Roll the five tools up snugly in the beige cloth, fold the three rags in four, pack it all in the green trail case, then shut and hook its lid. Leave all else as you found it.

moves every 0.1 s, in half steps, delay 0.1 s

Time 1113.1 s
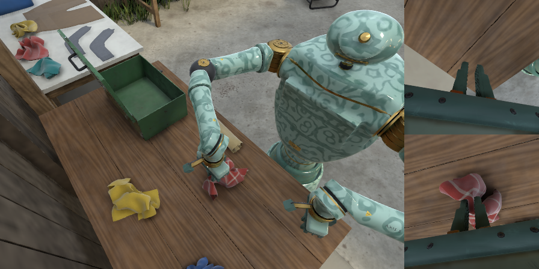C554 R505688334501600501437500578012e498627406 L576685295501600500536500593014e642627266

R462554469
R464550473
R468544475
R474536480
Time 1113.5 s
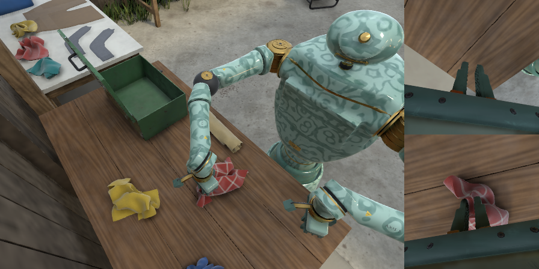C554 R497700328501600501437500578012e502634400 L576685295501600500536500593014e642627266

R481526484
R490514493
R496502498499500502500
hold
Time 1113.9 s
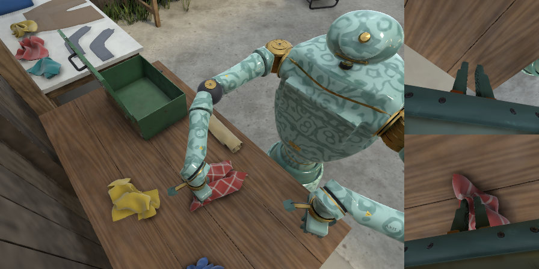C554 R493706324501600500437500578012e505639395 L576685295501600500536500593014e642627266

R502498501
hold
R502500501500500500523
R500504500
R500506500
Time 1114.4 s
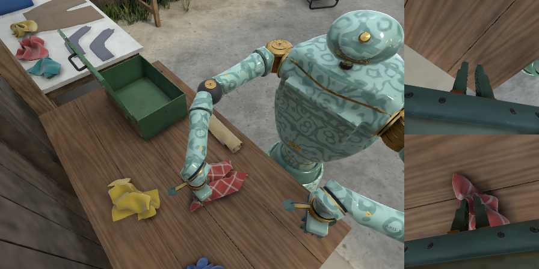C554 R493706324500600500437500578021e505639395 L576685295501600500536500593014e642627266

hold
hold
hold
R503472504 L496502507500492500540
